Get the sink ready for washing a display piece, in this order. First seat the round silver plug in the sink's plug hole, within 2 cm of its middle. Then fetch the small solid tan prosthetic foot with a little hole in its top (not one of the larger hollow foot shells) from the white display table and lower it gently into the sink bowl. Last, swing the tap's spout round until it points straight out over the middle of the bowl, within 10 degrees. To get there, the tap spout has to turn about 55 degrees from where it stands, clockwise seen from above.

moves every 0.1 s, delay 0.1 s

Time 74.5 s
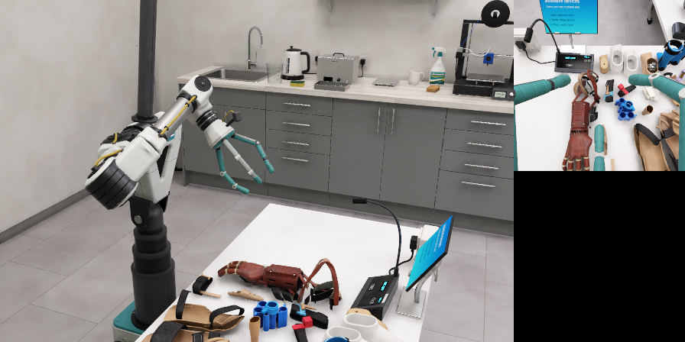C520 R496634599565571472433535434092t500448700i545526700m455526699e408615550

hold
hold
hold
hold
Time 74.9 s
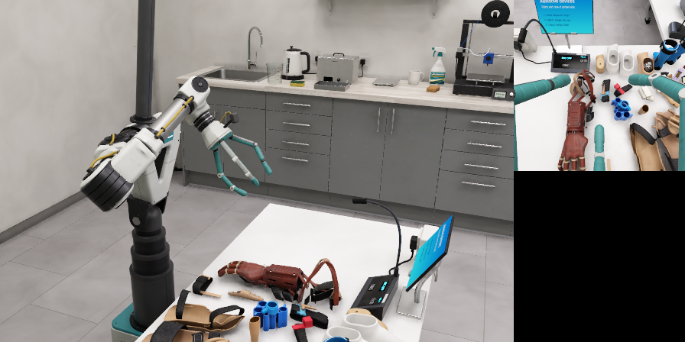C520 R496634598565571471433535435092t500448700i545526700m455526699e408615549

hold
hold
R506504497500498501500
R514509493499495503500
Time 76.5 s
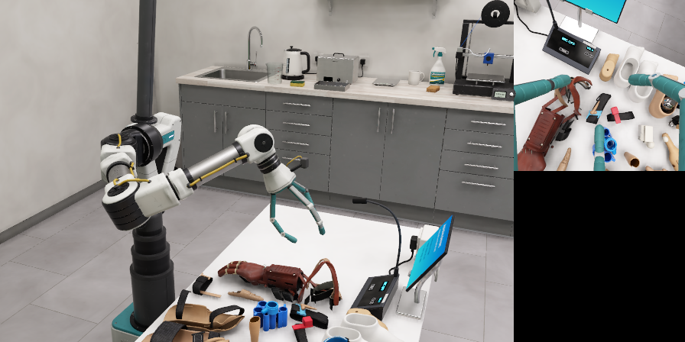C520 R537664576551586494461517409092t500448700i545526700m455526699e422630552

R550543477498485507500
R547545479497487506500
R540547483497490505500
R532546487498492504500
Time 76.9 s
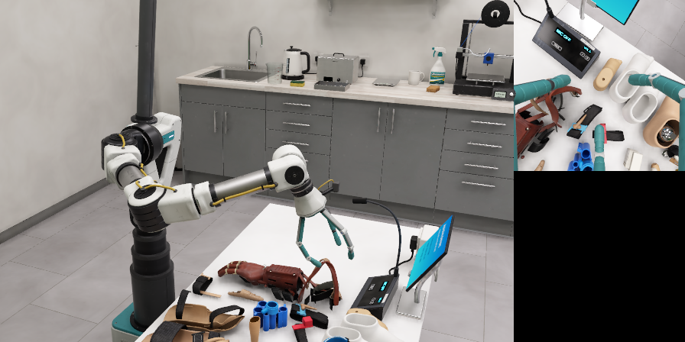C520 R553678567544590501475513404092t500448700i545526700m455526699e436635558

R523543493
R516538497499497501500
R510532500
R506525501
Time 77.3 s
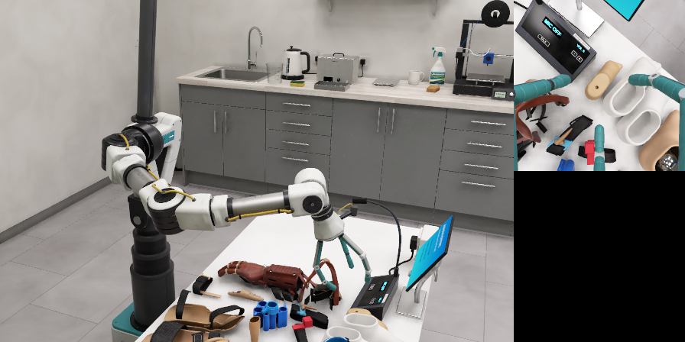C520 R560693565540591502481511402092t500448700i545526700m455526699e442639562

R503515501
hold
hold
hold
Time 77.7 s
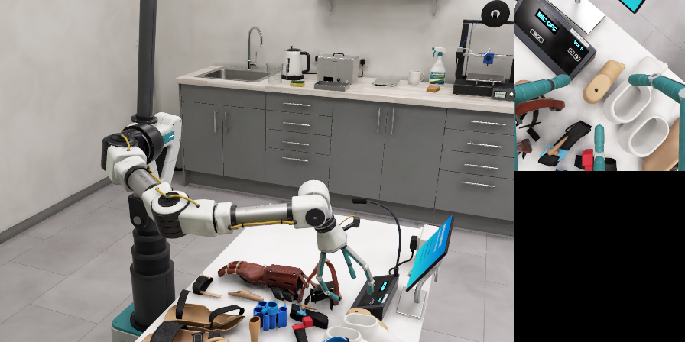C520 R562698564541591502481511402092t500448700i545526700m455526699e443641563

hold
R501505502
R503513503
R505522504
R507527504
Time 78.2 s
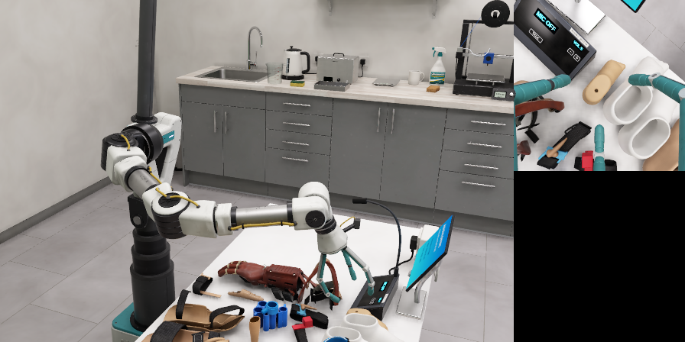C520 R562701565541591502481511402092t500448700i545526700m455526699e444643564

R507530504
R507530504
R506528503
R505526502
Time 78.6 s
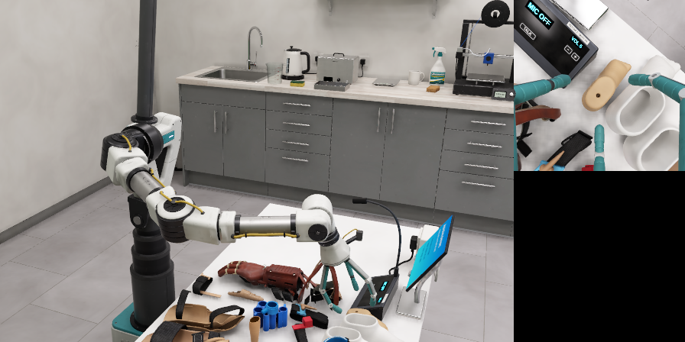C520 R565711566540591502481511402092t500448700i545526700m455526699e446647566

R504521501
R503517502
R502513502
R501509501
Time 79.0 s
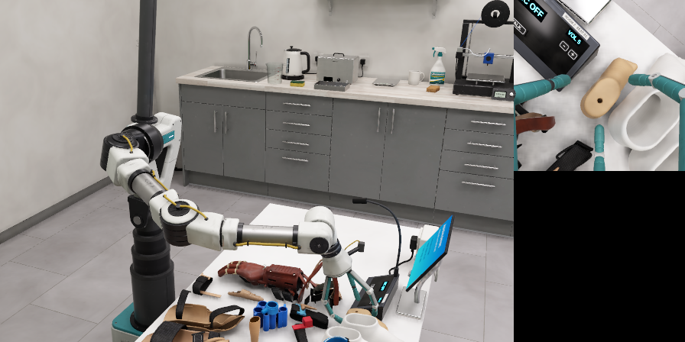C520 R566718566541591502481511402092t500448700i545526700m455526699e447650568

hold
R500501501
hold
hold
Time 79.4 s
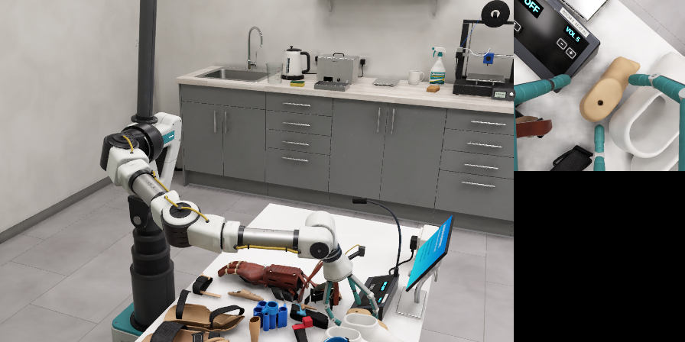C520 R567720566541591502481511402092t500448700i545526700m455526699e447651568

hold
Rt500503500i498499500m502499500
Rt500505500i496498500m504497500
Rt500505500
Rt500505500i496498500m504498500
Rt500505500i496497500m505498500
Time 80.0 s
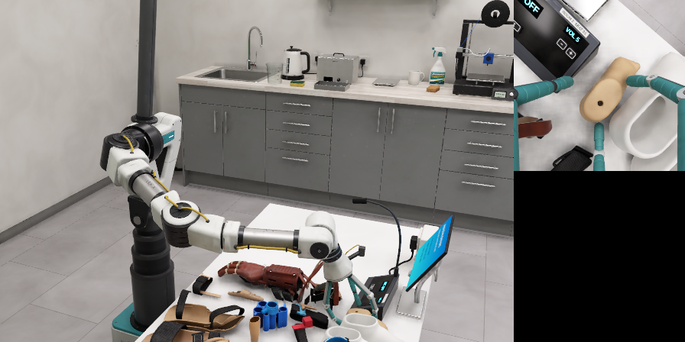C520 R567720566541591502481511402082t500454700i541524700m459523699e447651568

Rt500505500i496497500m504498500
Rt500505500i496497500m504497500
Rt500505500i495498500m504497500
Rt500505500i495498500m504498500
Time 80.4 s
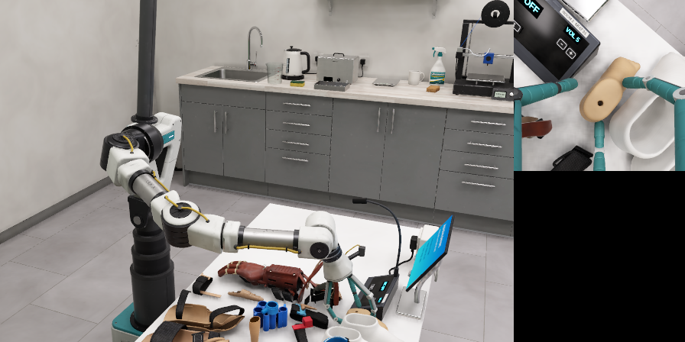C520 R567720566541591502481511402069t500461700i536521700m463521699e447651568

Rt500505500i495498500m504498500
Rt500505500i495497500m504498500
Rt500505500m504497500
Rt500506500i500500499m504497500
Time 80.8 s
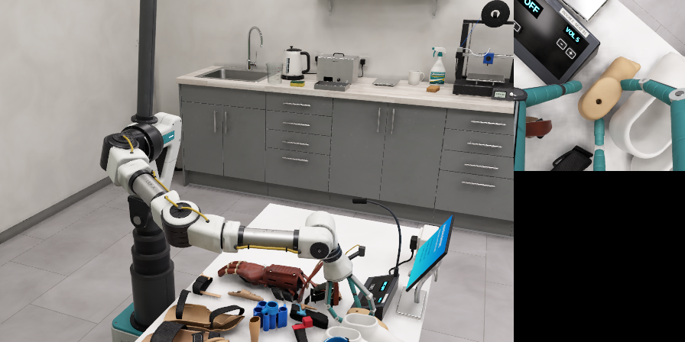C520 R567720565541591502481511402059t500467700i532518700m468519700e447651568

Rt500506500i501501500m505497500
Rt500506500m500501500
Rt500506500m499501500
Rt500506498i492495498m508495498
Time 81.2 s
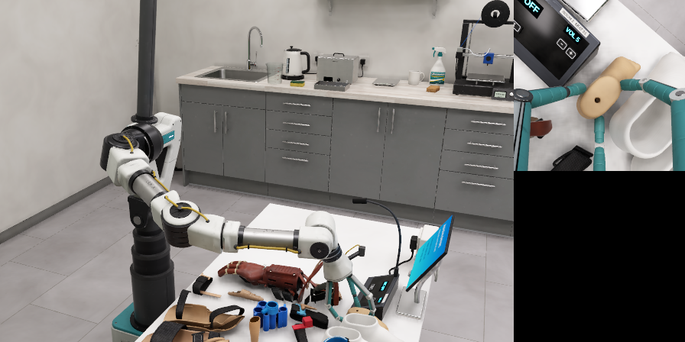C520 R567720566541591502481511402054t500474700i533519700m469518700e447651568

Rt500515495i478487494m523486494
Rt500524491i466480489m535479488
Rt500527490i466480488m535479487
Rm532478487
